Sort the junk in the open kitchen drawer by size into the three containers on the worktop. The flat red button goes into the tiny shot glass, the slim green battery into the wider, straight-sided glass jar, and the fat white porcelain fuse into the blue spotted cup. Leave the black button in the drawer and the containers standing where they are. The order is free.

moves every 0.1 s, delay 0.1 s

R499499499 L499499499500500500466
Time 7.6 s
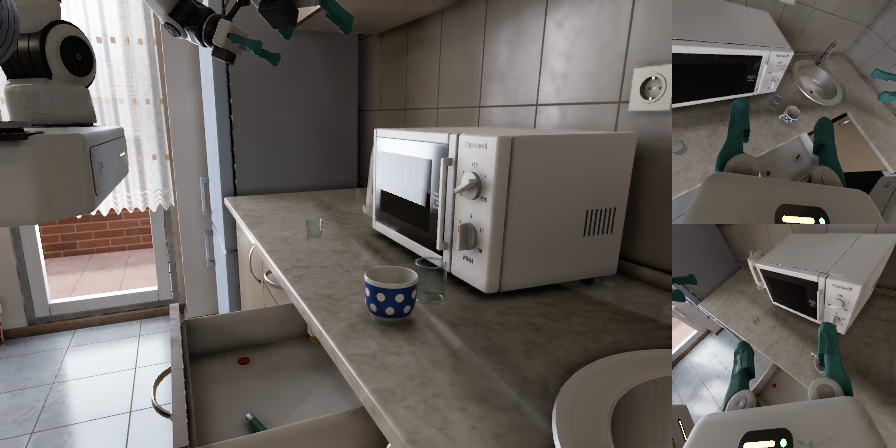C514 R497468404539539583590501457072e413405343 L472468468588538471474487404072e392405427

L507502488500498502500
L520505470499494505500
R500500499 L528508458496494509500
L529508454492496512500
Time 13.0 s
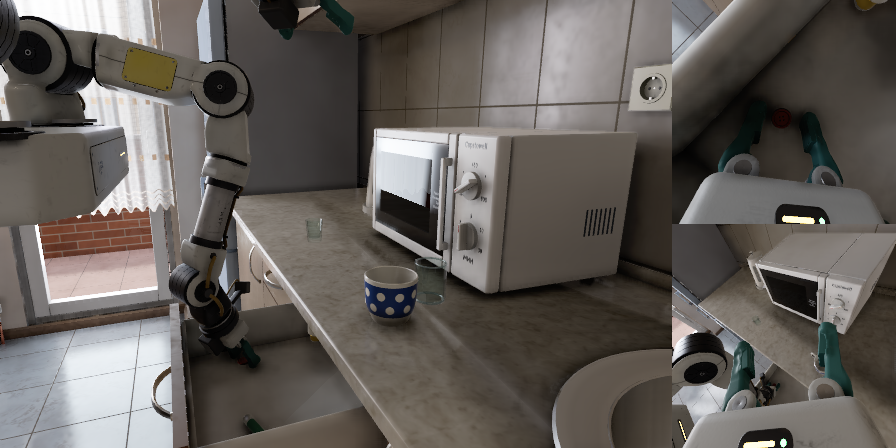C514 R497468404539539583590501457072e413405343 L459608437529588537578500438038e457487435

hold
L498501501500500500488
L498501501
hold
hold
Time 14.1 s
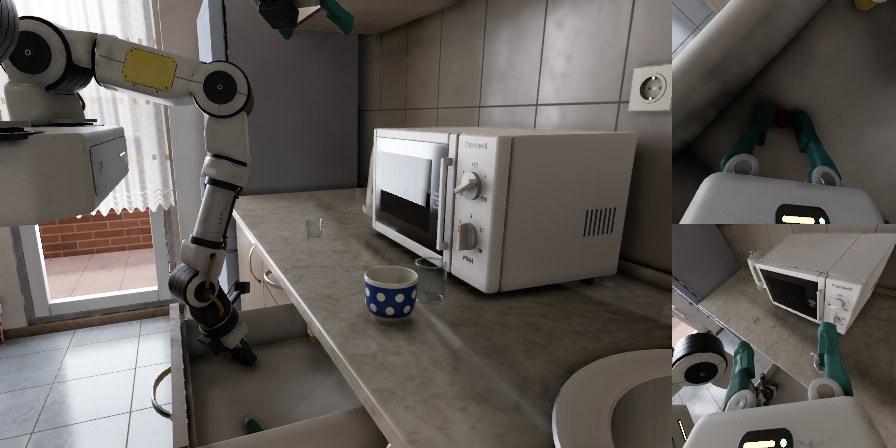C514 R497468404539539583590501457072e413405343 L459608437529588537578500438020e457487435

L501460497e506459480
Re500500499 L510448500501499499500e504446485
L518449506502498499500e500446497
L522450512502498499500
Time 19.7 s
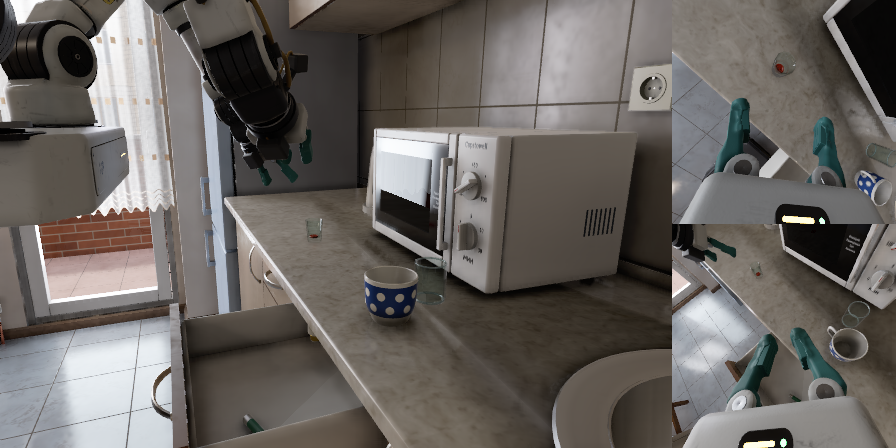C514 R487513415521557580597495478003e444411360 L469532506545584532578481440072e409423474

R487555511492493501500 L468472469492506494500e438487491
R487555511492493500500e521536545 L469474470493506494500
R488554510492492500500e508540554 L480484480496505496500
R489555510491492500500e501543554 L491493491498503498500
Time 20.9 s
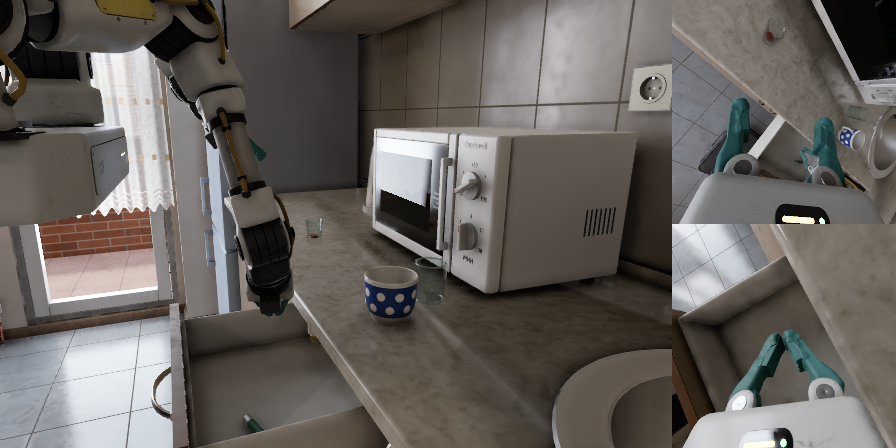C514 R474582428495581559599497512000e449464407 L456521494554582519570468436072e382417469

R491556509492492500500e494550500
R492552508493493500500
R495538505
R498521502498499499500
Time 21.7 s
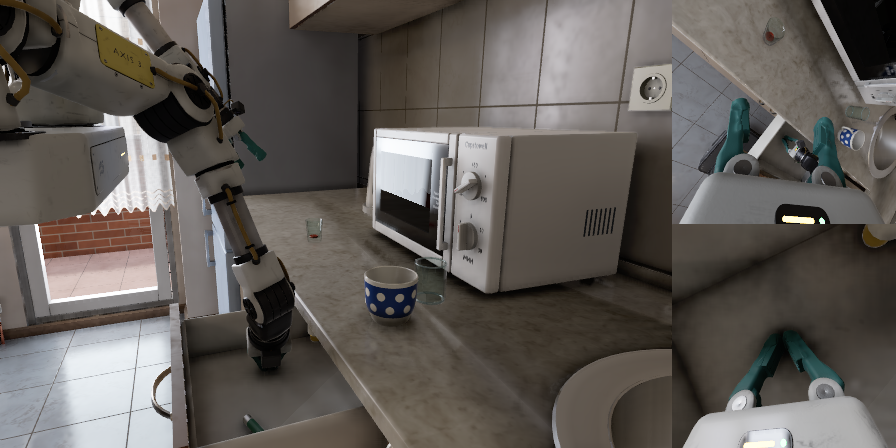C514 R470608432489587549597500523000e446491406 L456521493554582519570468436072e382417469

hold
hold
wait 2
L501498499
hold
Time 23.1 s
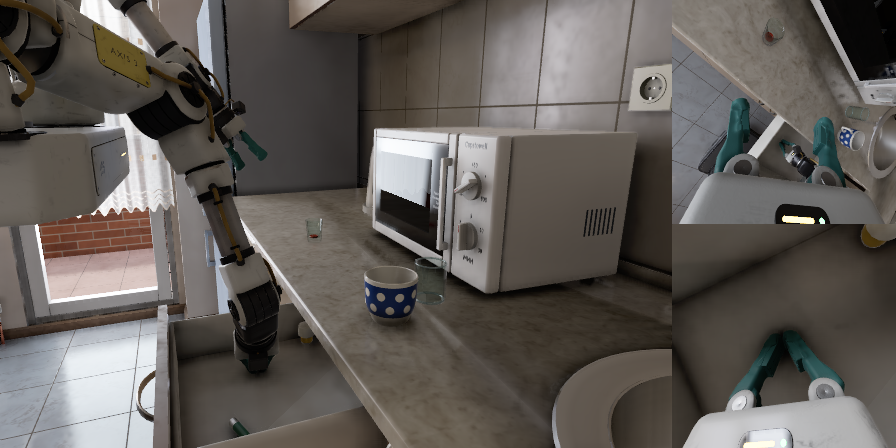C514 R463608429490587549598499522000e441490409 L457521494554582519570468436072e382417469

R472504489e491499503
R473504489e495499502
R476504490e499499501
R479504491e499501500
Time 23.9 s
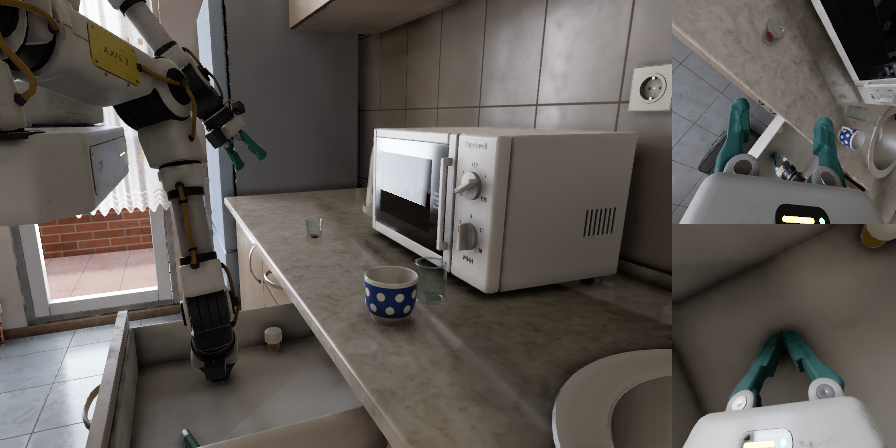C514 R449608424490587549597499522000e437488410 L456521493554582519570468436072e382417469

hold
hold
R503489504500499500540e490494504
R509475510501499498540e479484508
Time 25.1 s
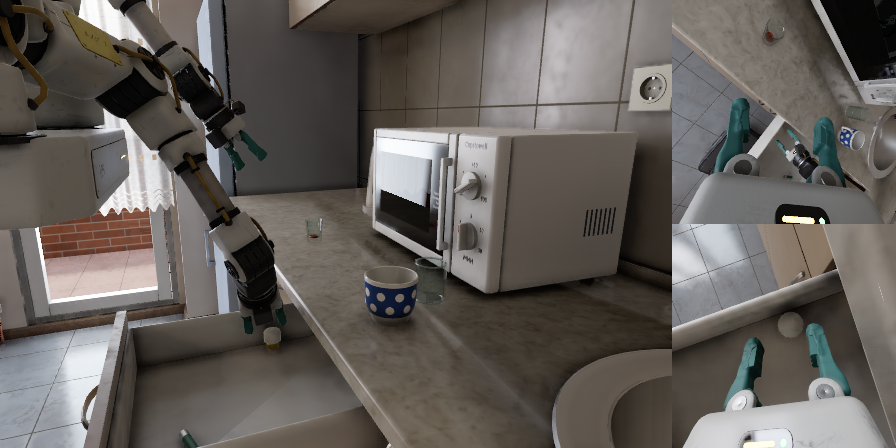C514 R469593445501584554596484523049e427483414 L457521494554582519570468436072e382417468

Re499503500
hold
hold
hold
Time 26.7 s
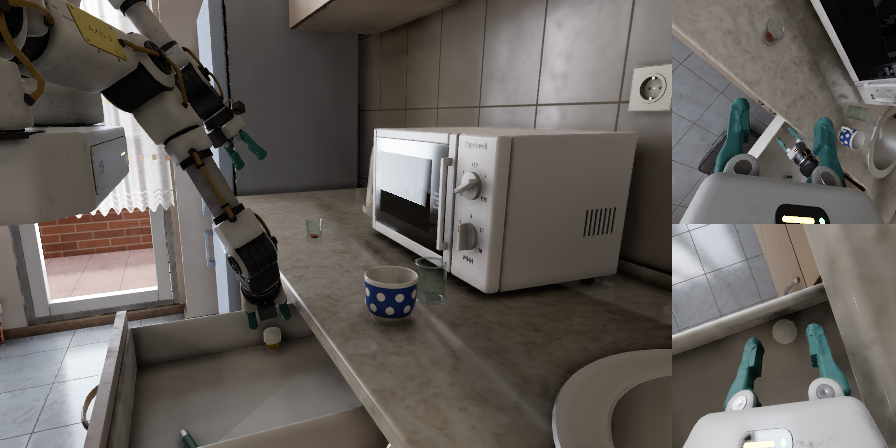C514 R470593446502584555596482523049e430480413 L457521494554582519570468436072e382417469

R499523506e512519494
R500519504e513515494
R500510503e509508496
hold
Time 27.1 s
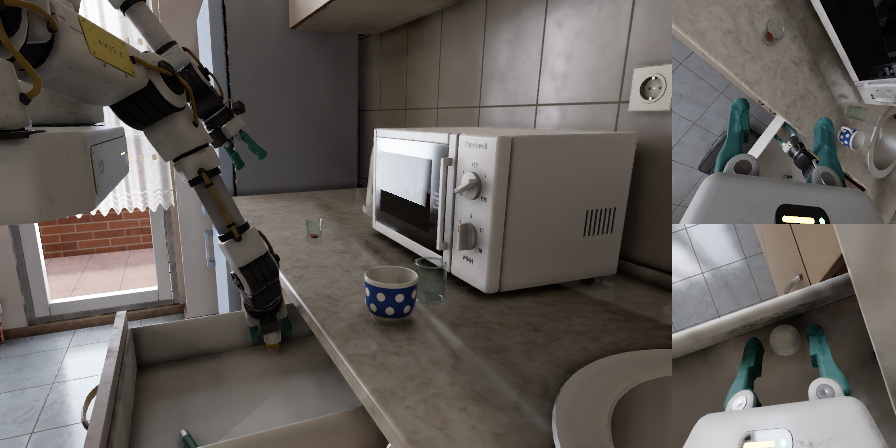C514 R470601449502584555596483523049e435487411 L457521494554582519570468436072e382417469

R499499499
R499499498501500500460
R500499499501500500460
R500500499500500500460
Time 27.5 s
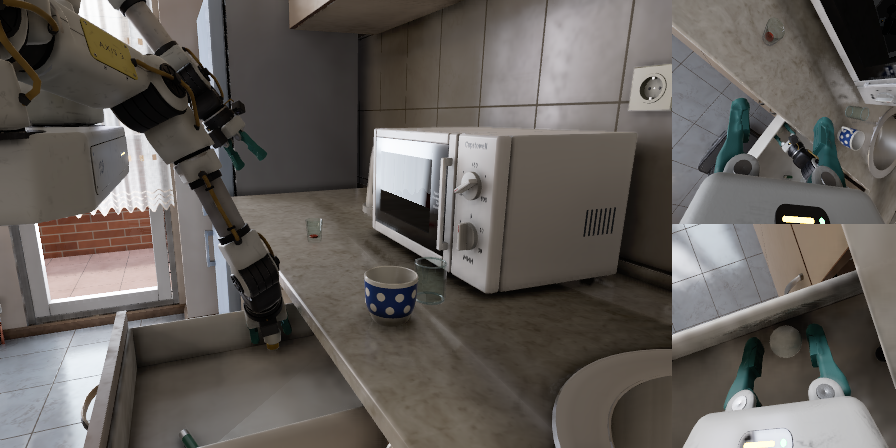C514 R470601449502583555596483523049e435488411 L456521494554582519570468436072e382417469

hold
R499499499500500500461
hold
hold
R500499499
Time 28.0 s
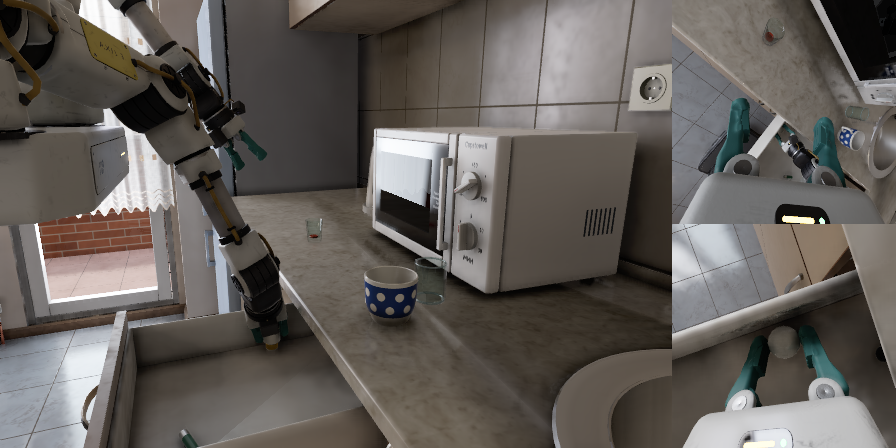C514 R470602449502583555596483523033e435488411 L457521494554582519570468436072e382417469

hold
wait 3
R497479490500501500500e483485507
R495460481500503500500e467472511
R491451473501508501500e461465510
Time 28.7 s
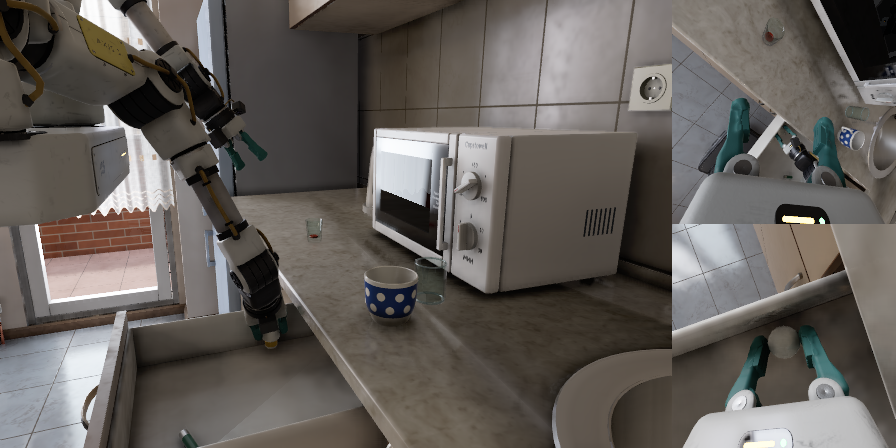C514 R469597446502583555596483522033e433486412 L457521494554582519570468436072e382417469

R490453468502512502500e475461505 Le500500501
R495453468502514503500e485461501
R502451470502514503500e489458498
R508450473501514503500e488461496
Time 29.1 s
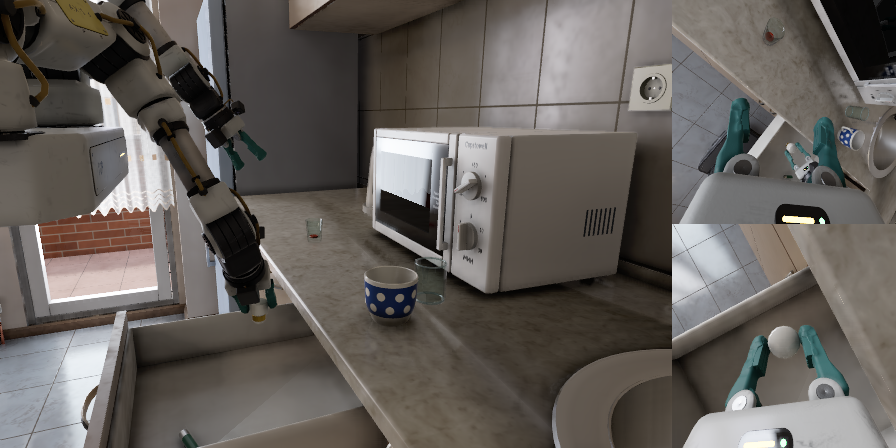C514 R467578435509583556599485506033e422470415 L456521494554582519570468436072e382417469

R510449474501514502500e492458493
R512449475502514502500
R514449475502514502500
R518451475502515503500
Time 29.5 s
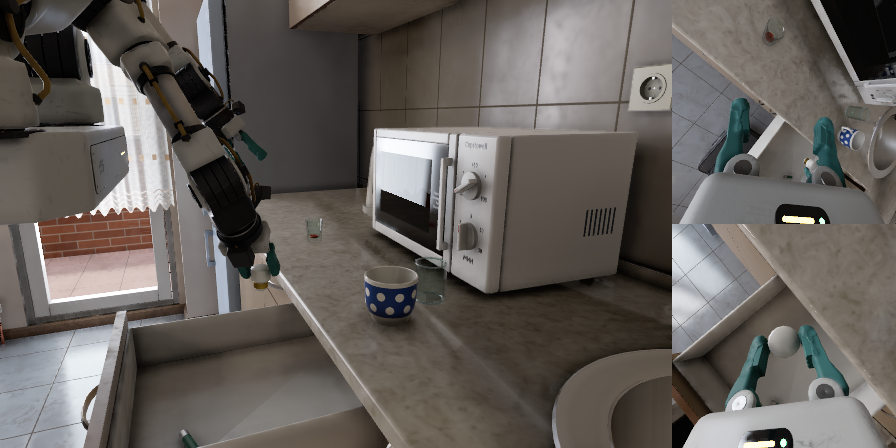C514 R471558424517582555598488487033e419454412 L456521494554582519570468436072e382417469

R523453474502516503500
R531458473502517503500
R538466474502518503500
R546479476502519503500e530483484
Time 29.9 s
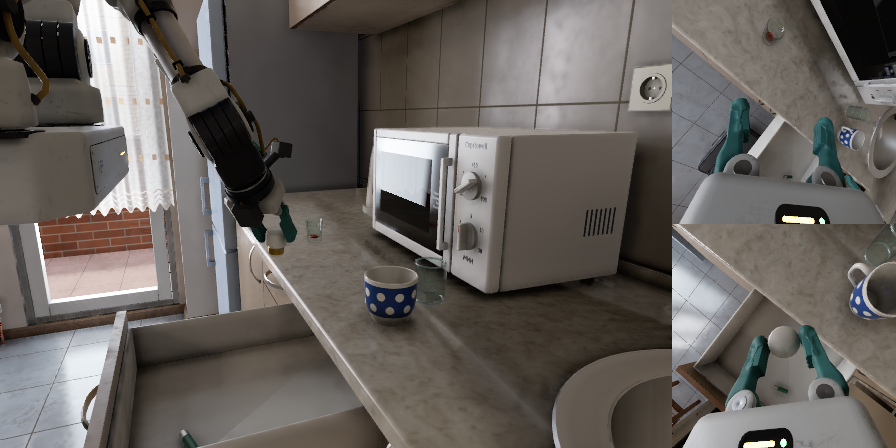C514 R483539413527581552592493462033e425434402 L456521493554582519570468436072e382417469

R552492479501518503500e536496490
R555504483501516503500
R555511486501515502500
R554515487502515502500
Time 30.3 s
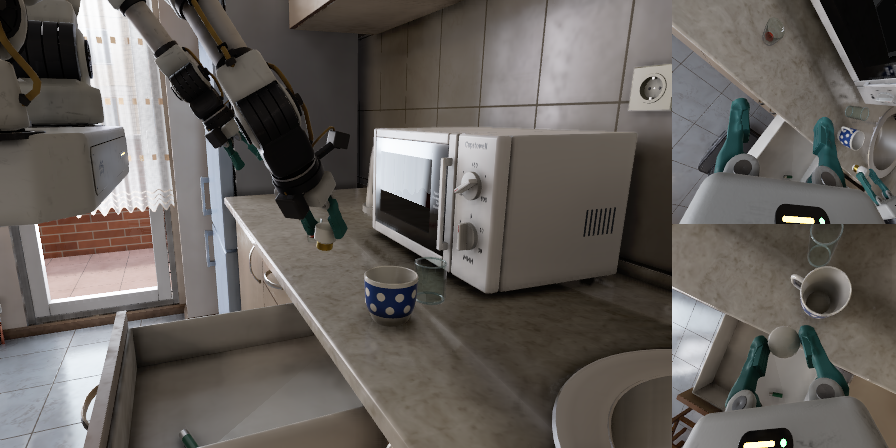C514 R502538407533582546583498444033e436434400 L457521493554582519570468436072e382417469

R550514488502513501500
R532509491501509501500
R513503495
hold
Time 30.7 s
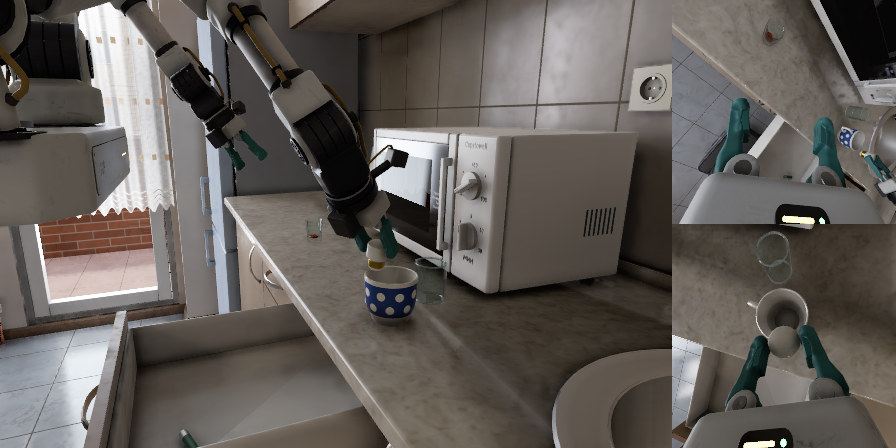C514 R519544403538582542573501432033e449443400 L457521494554582519570469436072e382417469

R498498499
hold
R505502507
R515507521
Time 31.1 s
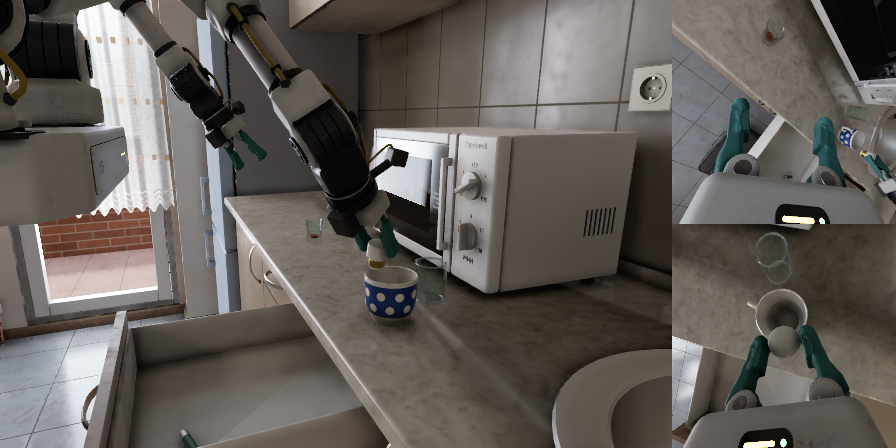C514 R518543403539582542573500432033e449443400 L456521494554582519570468436072e382417469

R517514525
R510521516
R503527506
R500529500
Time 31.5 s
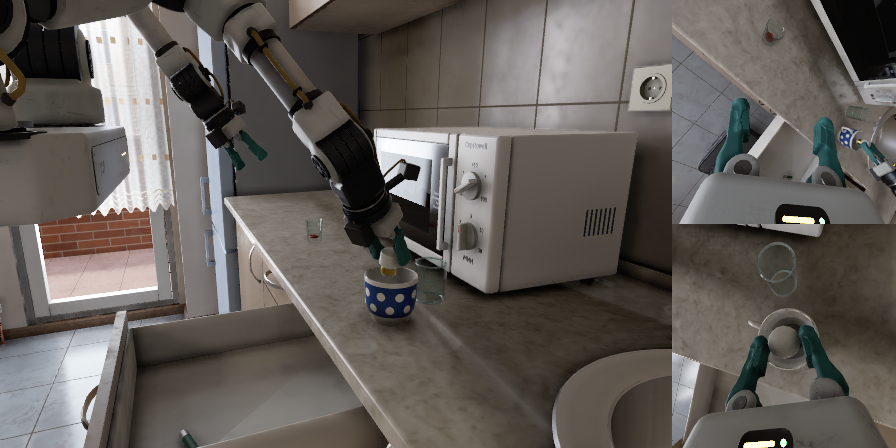C514 R524550411538582542574500432033e452449401 L457521494554582519570468436072e382417469

R499523498
R498511498
R499502499
hold
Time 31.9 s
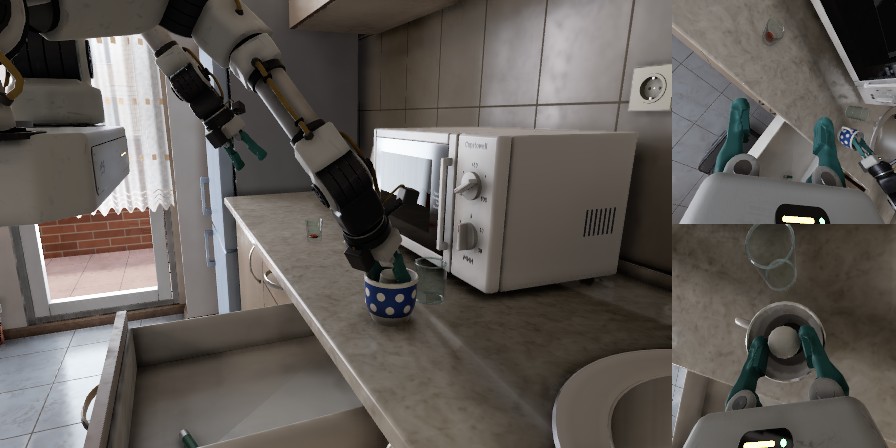C514 R524558411539582542574500432033e454456403 L457521494554582519570468436072e382417469

hold
R499499498500500500510
R499499498500500500506
hold
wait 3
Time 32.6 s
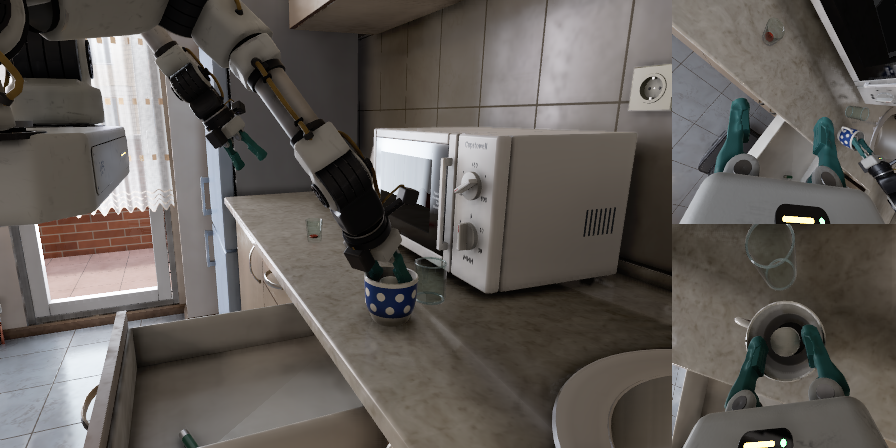C514 R524558411539582542573500432039e454456403 L457521494554582519570468436072e382417469

hold
hold
R497478499500499499461
R493462499500497499500
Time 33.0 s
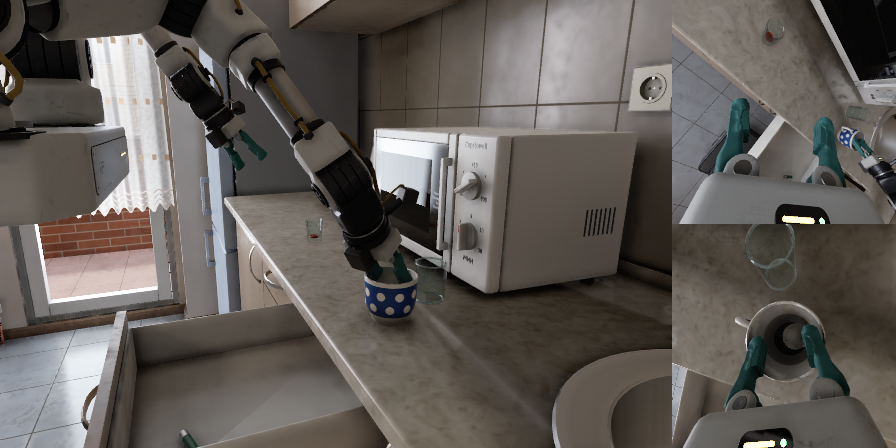C514 R524556411539582542574500432025e453454403 L457521494554582519570468436072e382417469

R477475499499491500500
R461504499498485501500
R451524499498481501500
R450531499498480501500
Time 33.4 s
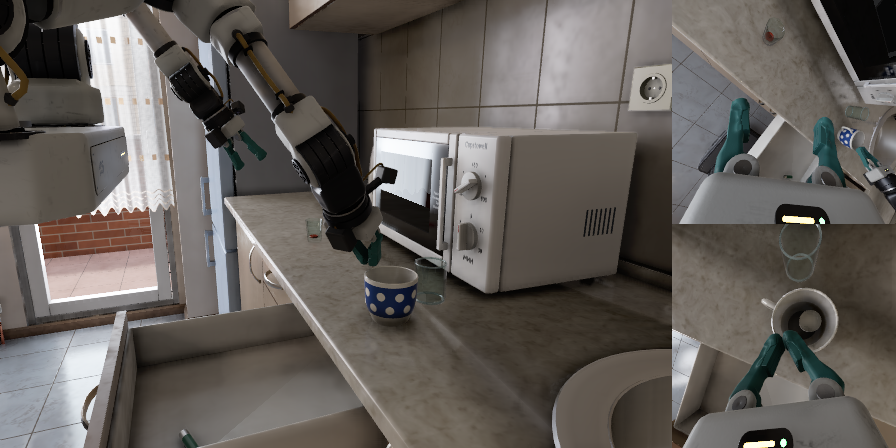C514 R511553412531583546584499446000e447450404 L456521493554582519570468436072e382417469

R451532498498481501500
R451532498498481501500
R451532499498481500500
R451534500498480500500
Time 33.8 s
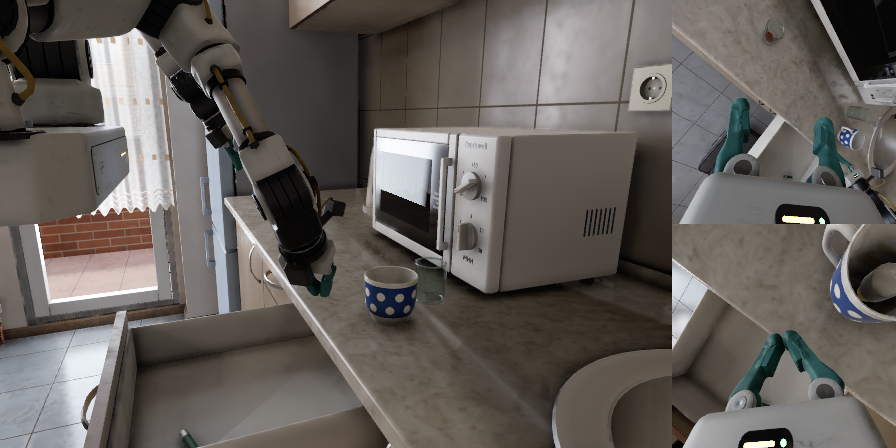C514 R494565412519584550595498467000e444456408 L457521494554582519570468436072e382417469

R453535501498481501500
R455536503498481501500
R456538504498481501500
R458539505498481501500
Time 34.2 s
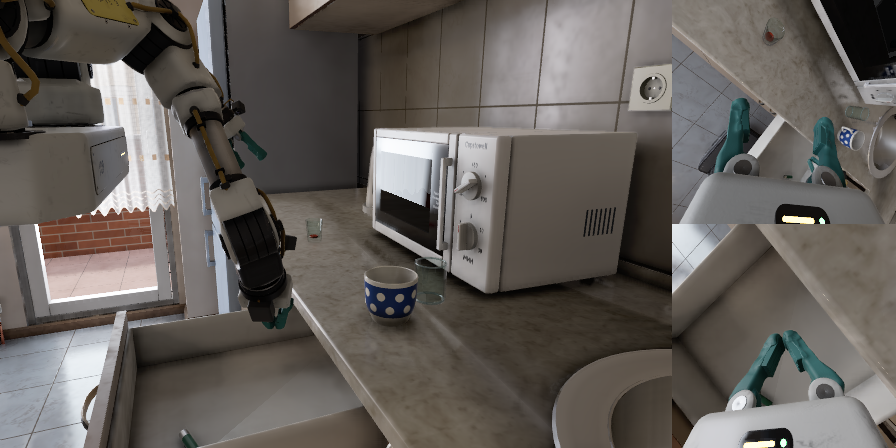C514 R475580413505586551600498494000e438468412 L456521494554582519570468436072e382417469

R460540506498481501500e478537503
R461541507498481500500e482532501
R462542507498481500500e498526497
R465539507498482500500e514518494
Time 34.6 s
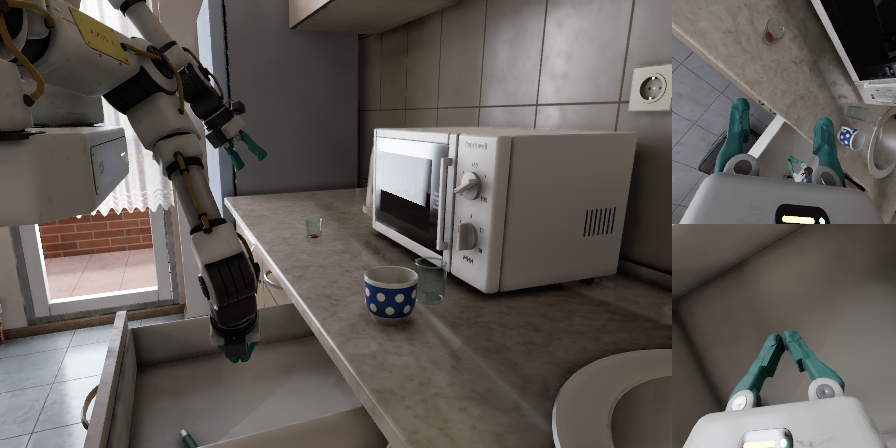C514 R459596416491588548598499520000e431482413 L456521494554582519570468436072e382417469

R477529504499488500500e515513494
R491518501e512509495
R499511499e510507496
R500509499e510506496
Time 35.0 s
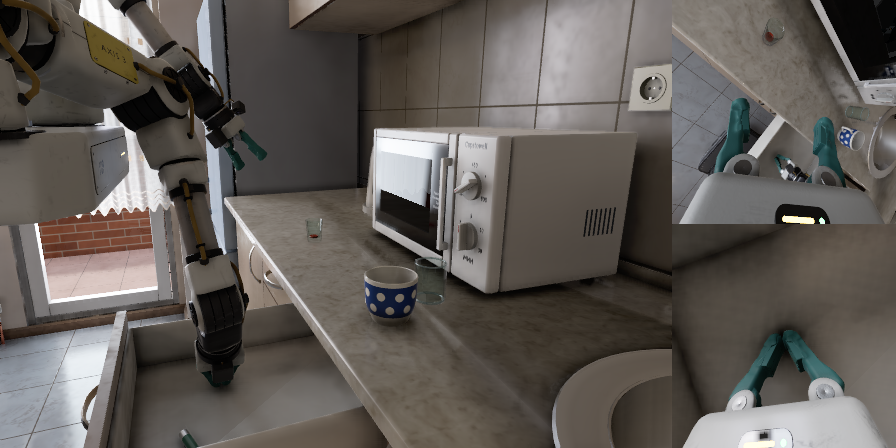C514 R452608418485588545594499534000e437489410 L457521494554582519570468436072e382417469

R500505499
R500505499499500500500
hold
hold
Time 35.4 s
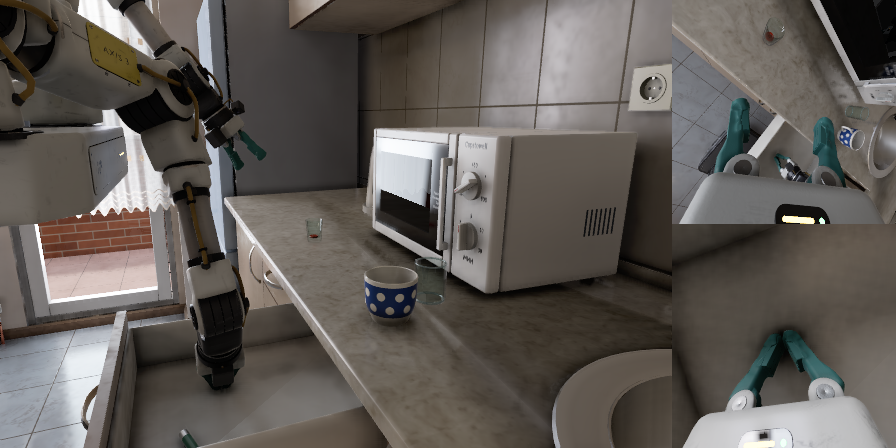C514 R452608418485588544594499534000e438489410 L456521493554582519570468436072e382417469

hold
R504505501
R510505503e500508498
R518505506e500507498
R523504508e501509497
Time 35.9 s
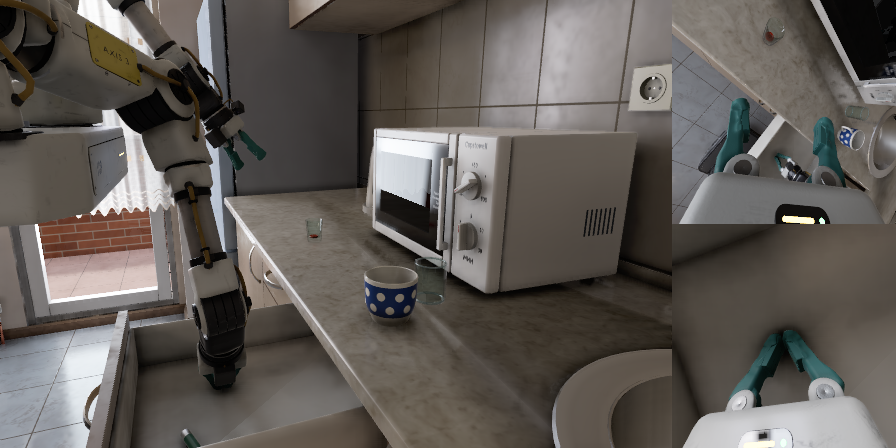C514 R453608418484588544594500534000e439489410 L456521493554582519570468436072e382417469

R526504509e504509496
R527504509
R526504509
R526504509
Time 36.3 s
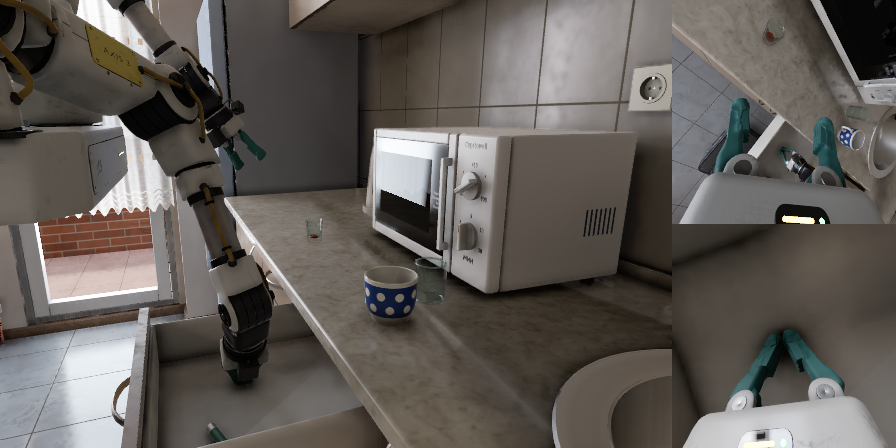C514 R462608422484588544594500534000e440491409 L456521493554582519570468436072e382417469

R524504508
R521504507
R515504505
R510504503
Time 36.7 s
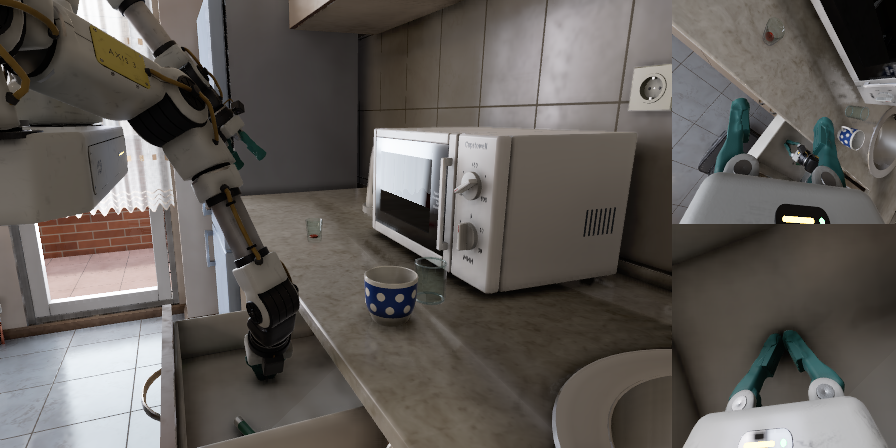C514 R472608425484588544594500534000e445493406 L456521493554582519570468436072e382417469

R506504502
hold
hold
hold
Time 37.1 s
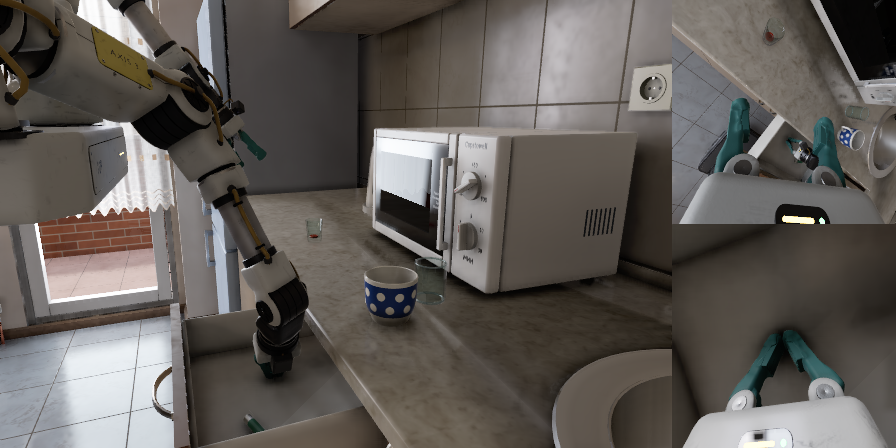C514 R473608426484588544594500534000e445493406 L456521493554582519570468436072e382417469

Re510499496
R500505499e526492490
Re540489482
Re543491476
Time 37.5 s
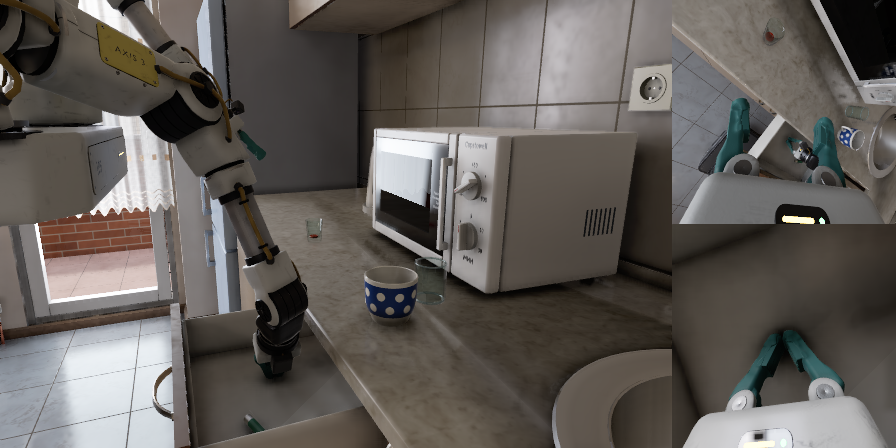C514 R473608426485588544594499534000e450491405 L456521493554582519570468436072e382417469

Re541494471
Re538497467
Re535503464
Re531507462
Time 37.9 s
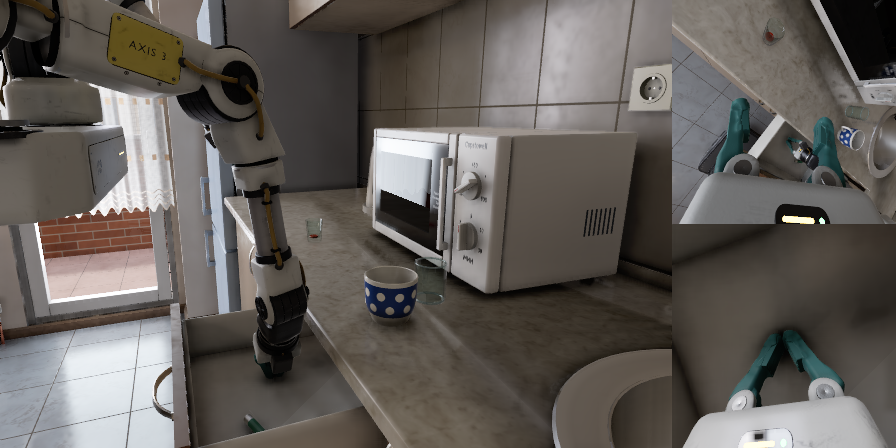C514 R473608426485588544594499534000e466487394 L456521493554582519570468436072e382417469

Re526511461
Re521514462
Re515515466
R500504499e510514473
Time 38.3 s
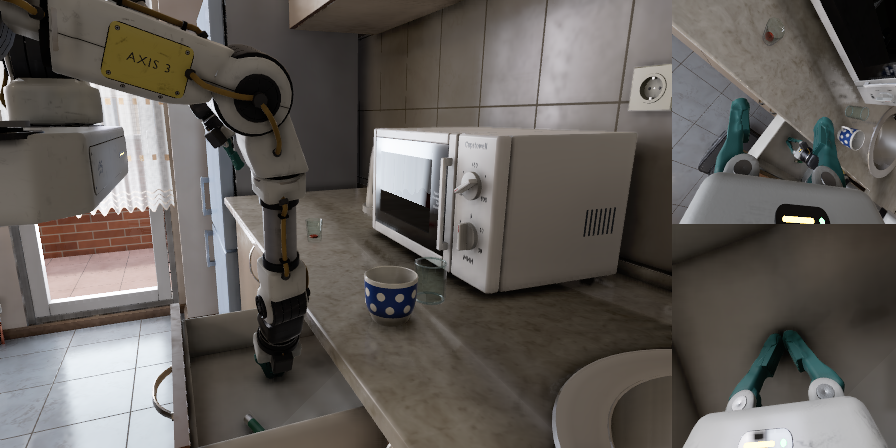C514 R474608426485588544594499534000e477488379 L456521493554582519570468436072e382417469

R499498496498500500528e508505480
R498485492495499497500e509486488
R497476487492497495500
R496481481488496493500
